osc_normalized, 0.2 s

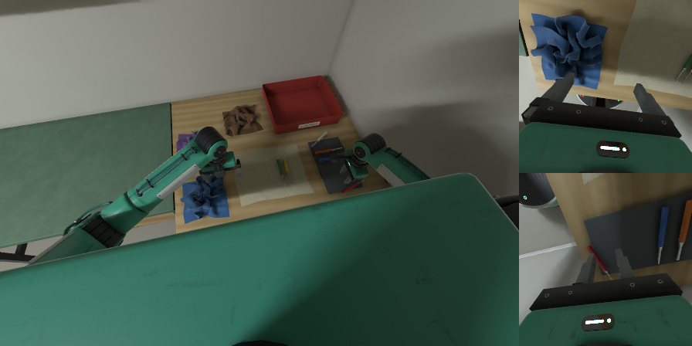R 406 -437 85, 0 -1 -100, 100 -5 0, 36. L 478 45 150, -1 0 -100, 0 -100 0, 110. Base. Head -12 62. Camera 117 -16 833, 45 -10 -89, -21 -98 0

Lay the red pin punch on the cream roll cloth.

[-0.055, -0.099, -0.031, 0.000, 0.000, 0.178, 0.34, 0.000, 0.000, 0.000, 0.000, 0.000, 0.000, -1.00, 0.000, 0.000, 0.000, 0.000, 0.000]
